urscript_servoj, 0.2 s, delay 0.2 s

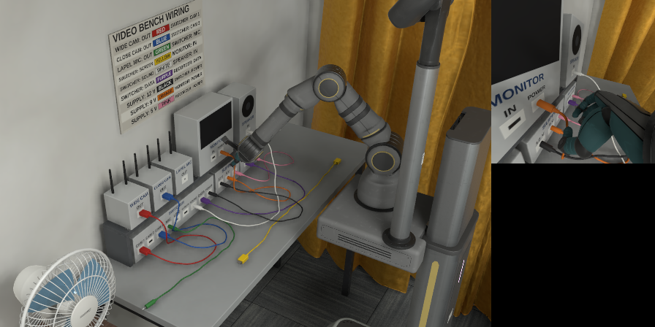R joints -15 34 8 108 102 -53 2, 549 41 143, 60 1 -80, 1 -100 0, 12, tips 15 22 90, 14 56 92, 6 37 63. Torso joints 591. Base. Camera -394 1463 1174, 46 -72 -52, -84 -54 0
servoj([-0.2545, 0.6015, 0.1434, 1.8810, 1.7867, -0.9286, 0.0417])
rq_move(218)
set_thumb([0.015, 0.022, 0.090])
set_index([0.014, 0.056, 0.092])
set_middle([0.006, 0.037, 0.063])
set_torso([0.591])
set_base([0.000, 0.000, 0.0000])

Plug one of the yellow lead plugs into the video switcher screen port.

servoj([-0.2375, 0.3709, 0.1752, 2.0268, 1.8722, -0.9682, -0.0360])
rq_move(216)
set_index([0.014, 0.056, 0.091])
